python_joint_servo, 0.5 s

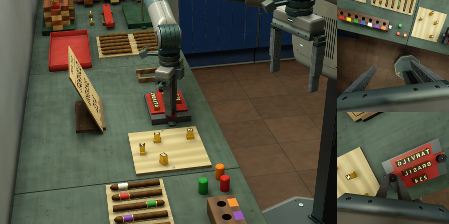R joints 96 45 -107 116 -92 77 124, 538 -225 43, 0 0 -100, -80 -60 0, 25. L joints 120 51 -89 120 119 -101 72, 460 249 325, 0 0 -100, 0 -100 0, 128. Torso joints 701. Base. Camera 1361 1184 921, -44 -76 -48, -86 51 -3
right.servo_j([1.677, 0.793, -1.864, 2.030, -1.609, 1.341, 2.162])
right.gripper.move(0.025)
left.servo_j([2.097, 0.887, -1.554, 2.088, 2.075, -1.764, 1.255])
left.gripper.move(0.128)
torso.move(0.701)
base.move(0.000, 0.000, 0.000)

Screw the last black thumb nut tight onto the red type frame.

right.servo_j([1.675, 0.793, -1.863, 2.028, -1.607, 1.342, 2.196])
right.gripper.move(0.035)
